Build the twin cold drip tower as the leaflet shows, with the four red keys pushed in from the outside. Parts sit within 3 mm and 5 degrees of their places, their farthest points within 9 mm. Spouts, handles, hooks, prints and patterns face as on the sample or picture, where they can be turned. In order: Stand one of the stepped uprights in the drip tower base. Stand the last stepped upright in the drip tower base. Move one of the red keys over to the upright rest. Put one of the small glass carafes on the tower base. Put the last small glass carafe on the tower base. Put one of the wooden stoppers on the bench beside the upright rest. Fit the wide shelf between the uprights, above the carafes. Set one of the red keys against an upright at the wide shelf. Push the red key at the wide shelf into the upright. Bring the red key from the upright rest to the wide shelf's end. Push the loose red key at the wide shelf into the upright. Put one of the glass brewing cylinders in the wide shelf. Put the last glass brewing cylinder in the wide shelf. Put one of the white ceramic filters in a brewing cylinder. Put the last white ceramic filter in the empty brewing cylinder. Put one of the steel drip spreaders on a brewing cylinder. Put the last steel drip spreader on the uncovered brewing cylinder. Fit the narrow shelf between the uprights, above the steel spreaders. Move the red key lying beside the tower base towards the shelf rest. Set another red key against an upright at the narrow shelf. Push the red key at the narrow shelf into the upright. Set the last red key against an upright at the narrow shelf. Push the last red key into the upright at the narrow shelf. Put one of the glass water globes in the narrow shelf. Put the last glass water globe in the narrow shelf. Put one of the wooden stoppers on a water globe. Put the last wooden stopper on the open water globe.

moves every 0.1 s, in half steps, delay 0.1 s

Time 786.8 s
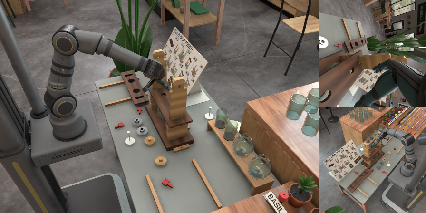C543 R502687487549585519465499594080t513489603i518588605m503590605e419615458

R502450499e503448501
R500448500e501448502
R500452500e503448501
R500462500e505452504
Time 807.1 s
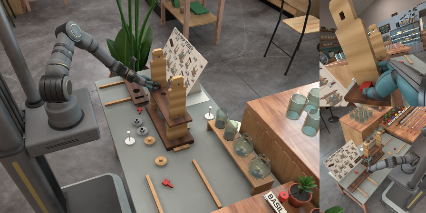C543 R491713518589541518526488404032t512517604i528561605m504561605e402637509

R505498497
Rt508543479
Ri501472489m501487495
Ri503472490
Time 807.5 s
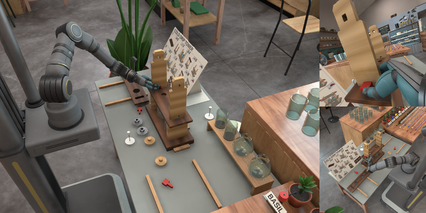C543 R491712518590541517525486404031t513518604i514563605m503562605e402637509

R502498499500500500500t507541480
Ri499470489
hold
hold
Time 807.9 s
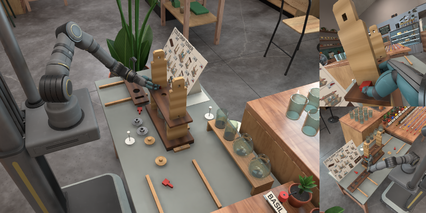C543 R491712518589541518525487404031t514518604i517563605m504563605e402637509

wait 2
R503498498499504498500
R503498498496506498500
R504498495496506498500t505541480
R504498495496506498500m500486495
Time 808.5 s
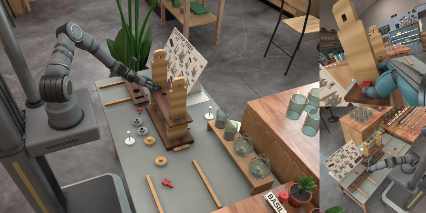C543 R492712518590540516524486404032t514518604i517563605m504563605e402638509

R504502495
R504508495
R502512496
R502512496
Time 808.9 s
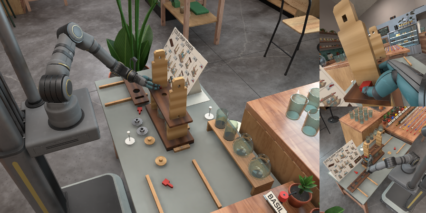C543 R492713518591540515523485404032t514518604i518563605m504562605e403639510

R503512498
hold
R505504497t504541480
R505500497
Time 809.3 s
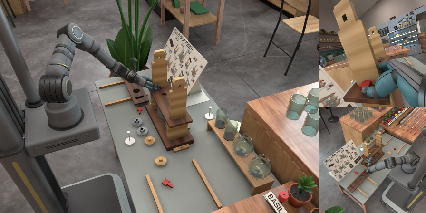C543 R492713518591539515522484404031t515518604i518563605m505562605e403639510

R505498497
hold
Rt504541480
hold
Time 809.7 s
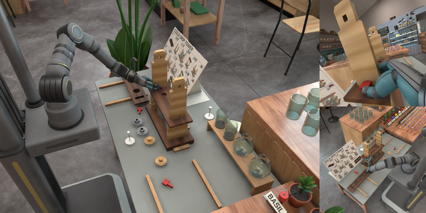C543 R492713518591540515523485404031t514518604i518563605m504562605e403639510

hold
hold
hold
hold
hold
hold
hold
hold
hold
hold
hold
hold
hold
Rt504541480
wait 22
Rt504541480
hold
hold
R502500499500500500500
hold
hold
Rt504541481m501486495
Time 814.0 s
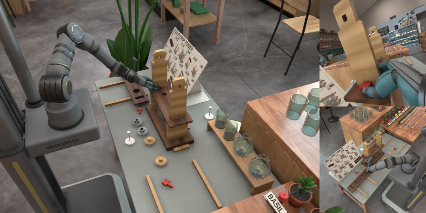C543 R492713518590540516523485404031t513519604i518563605m504563605e402638510

Rt503540482i499472490m501487496
Rt501520494i499486496m500493498
Rt500499500i501500500m499500500
Ri501501500m499501500
Rt500499500i501501500m500502500
Rt500499500i500502500m500502500
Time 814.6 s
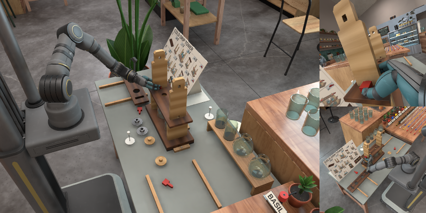C543 R492713518591540515523485404036t513515604i518565605m504564605e403638510

Rt500498500i500503500m500503500
Rt500490500i500508500m500508500
Rt500490500
Rt500494500i500503500m500504500
Rt499497500i500499500m500499500
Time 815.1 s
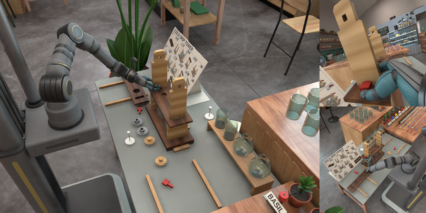C543 R492713518591540515522485404052t514508604i518572605m504572605e403639510

R497498495t499499500m500499500
R490494492498502501500m500499500
R474486483t499500500
R458478476
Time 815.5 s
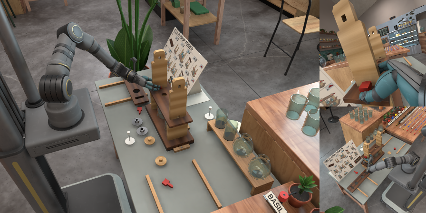C543 R491712517591540515522485404052t513506604i518571605m504571605e402638510

R443476459501504502500t500501500
R439478441503508505500t500513499i500492499m500496499
R450492416507514512500t500503500i500497500m500497500
R470510395510520517500t500508500i500495500m500496500e501456474
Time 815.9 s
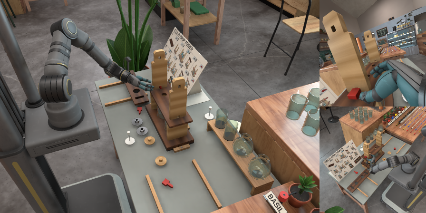C543 R483709512590541513520485403048t513509604i518569605m504570605e398631507

R492526381515524521500t500498500i500501500m500499500e517466478
R507536375519526524500e531474482
R517536376521528527500e546474479
R523536375521528527500
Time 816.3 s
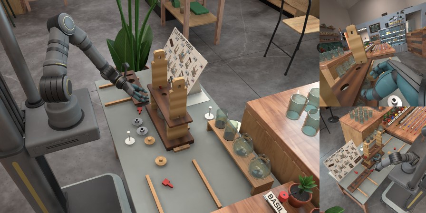C543 R479712493587550506510494401041t513513604i518567605m504567605e399624502

R527534377520528530500
R529534378520528530500
R530530379519528533500
R531528381518528534500
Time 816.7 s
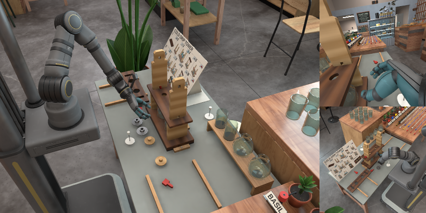C543 R483719472577563499493507400043t513511604i518567605m504567605e410621498

R533524384516526535500
R534524386513526534500
R534522386512526535500
R536520385510526536500
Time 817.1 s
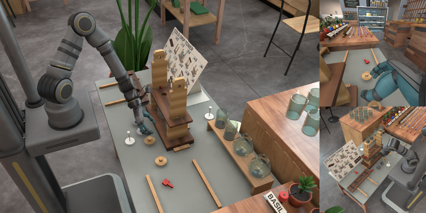C543 R487724452563578495475513404043t513511604i518567605m504567605e426617488

R536518385508526537500
R538518384506524538500e580520403
R537520382504526537500
R539522379505526536500
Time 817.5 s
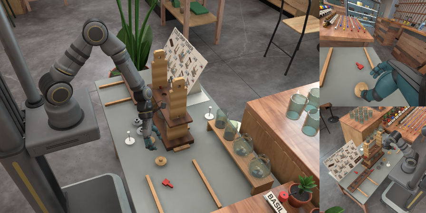C543 R493728432544589491458511410043t513511604i518567605m504567605e441618471

R538528380505526536500e570556391
R539538381506524534500e566570381
R530552403505520527500e556580394
R520566432504516519500e543582416
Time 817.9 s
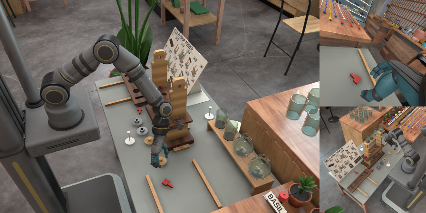C543 R500734410519597488442502419043t513511604i518567605m504567605e456631449

R512564465504510511500
R505550485
R502530496
hold
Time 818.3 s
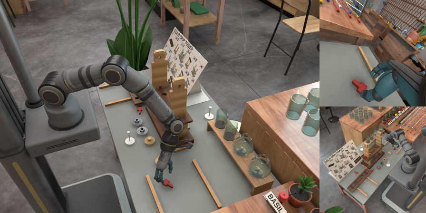C543 R501743403511599490437499422043t513511604i518567605m504567605e459640442

R500504500499500498500
hold
hold
R498500501
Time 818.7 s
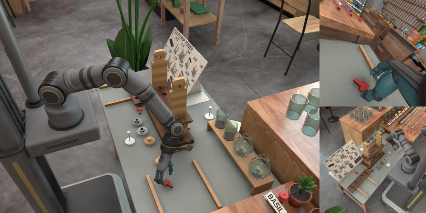C543 R501745403512599489437499422043t513511604i518567605m504567605e460641442

R498508501
R497516502
R498528501
R498534501502500499500
R498534501
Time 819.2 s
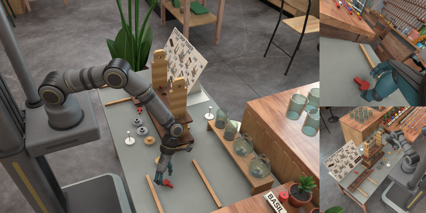C543 R501748403512599489437499422043t513511604i518567605m504567605e460642443

R500528500
R500518500
hold
hold
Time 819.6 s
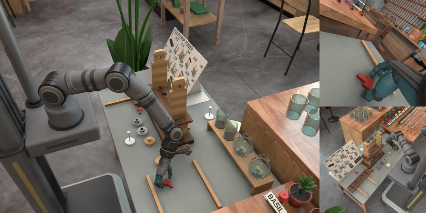C543 R501753403512599490437500422043t513511604i518567605m504567605e461646442

Rt500503500i500498500m500498500
Rt500508500i500492500m500492500
Rt500512500i500488500m500489500
Rt500511500i500489500m500489500
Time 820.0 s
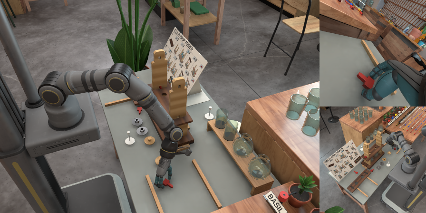C543 R501753403512599490437500422030t513518604i518560605m504561605e461647442

Rt500505500i500495500m500496500
Rt500505499i500497499
Rt501514495i500492497m500497498
Rt502522492i499487495m500494497
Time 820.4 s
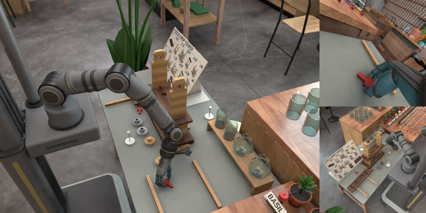C543 R501753403512599490437500422022t513522604i518556605m504557605e461647442

hold
Rt502521493i499485496m500492498
R500498500
R500488500
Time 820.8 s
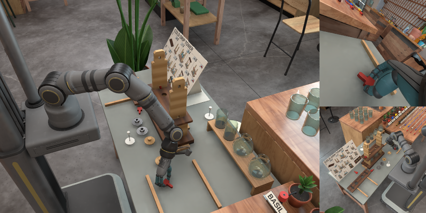C543 R501753403512599490437500422020t513523604i517556605m503556605e461647442

R500478500500498500500i500485495
R501464502500490500500
R502456503500480500500
R501448506500468500500
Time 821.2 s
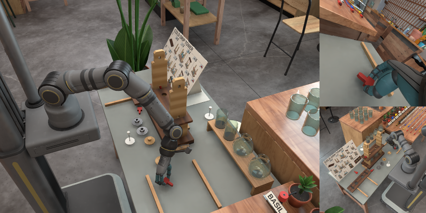C543 R501749403513599491439500420020t513523604i518556605m503556605e461644442

R503446510500460500500
R504448514500454500500
R507450519500454500500e474444527
R508454521500452500500
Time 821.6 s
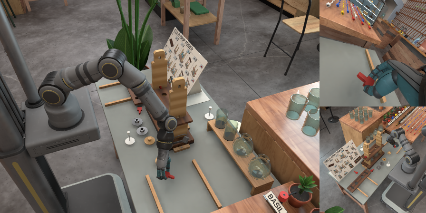C543 R502739406515599494463500407020t513523604i518556605m503556605e456631446

R509456523500454500500
R509460523498452501500
R510460524498454501500
R511462526500454500500
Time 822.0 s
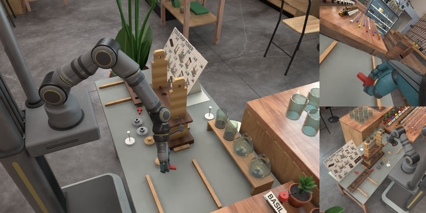C543 R503732410516599498490500400020t513523604i518556605m503556605e451623449

R511464526500454500500
R510466524500452500500
R510466524500452500500
R511466526500452500500
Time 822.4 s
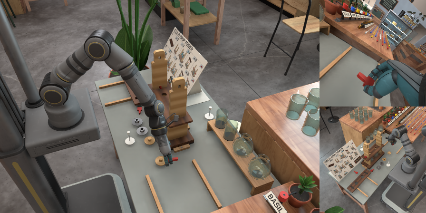C543 R505727414516599502515499401020t513523604i518556605m503556605e447618451

R511468526500454500500
R511468526501454502500
R511470526501454502500
R512468528502454499500
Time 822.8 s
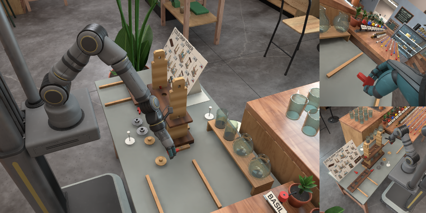C543 R507721418514599506541500409020t513523604i518556605m503556605e442613452

R512470528502452499500
R513470530500452500500
R512472528500452500500
R513470530500454500500
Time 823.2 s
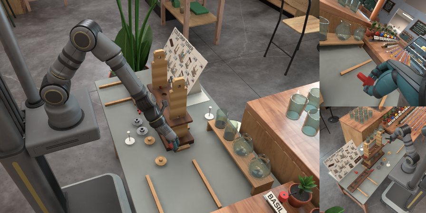C543 R509716423512599510565500424020t513523604i518556605m503556605e438609451

R513472530500454500500
R513472530500454500500
R513472530500452500500
R514470531500452500500
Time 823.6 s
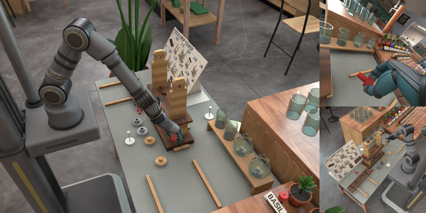C543 R511711429508599513585500448020t513523604i518556605m503556605e433606445

R515470533500452500500
R516472535502452499500
R516472535502454499500
R516474535502454499500
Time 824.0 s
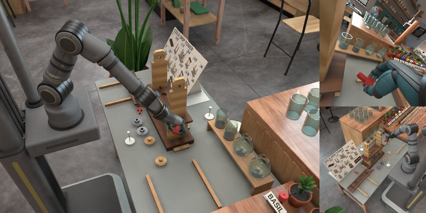C543 R513706435504599515597500474020t513523604i518556605m503556605e430605438

R516474539500454500500
R517476541500452500500
R518478543501452502500
R519486544501452502500
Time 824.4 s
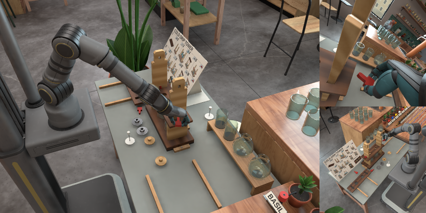C543 R516702442500599515600500502020t513523604i518556605m503556605e429606434

R521492546500454500500
R518508543502456499500e528524485
R515522537502460499500e532528483
R511538526502470499500e534532479
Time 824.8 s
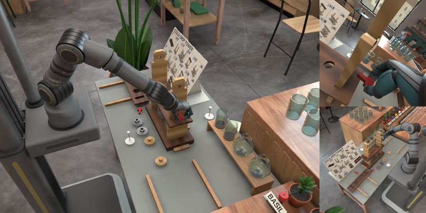C543 R518702448496599515597500525020t513523604i518556605m503556605e432608432

R506548515500484500500e530532475
R503546505500494500500
R501538502
R500522500m500492497
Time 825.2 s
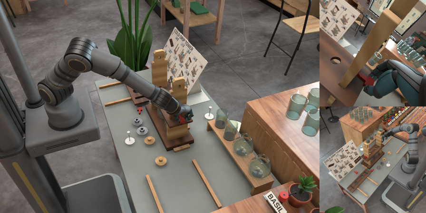C543 R519710451495599515594500535020t513523604i518556605m503556605e438615427

hold
hold
hold
R503504501497502499500
R501506502
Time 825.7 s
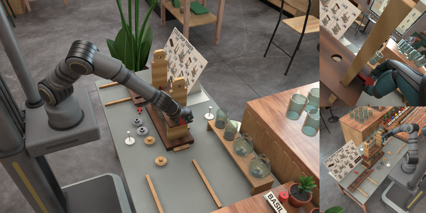C543 R519711451495599515594500535020t513523604i518556605m503556605e439615427

R501506506
R498504508
hold
hold
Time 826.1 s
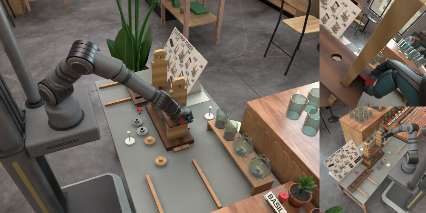C543 R519712452495599514594500534020t513523604i518555605m503556605e439615427

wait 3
R499500503
hold
hold
Rt501511498i500492498m501496499
Rt501500500i500500501m500499500
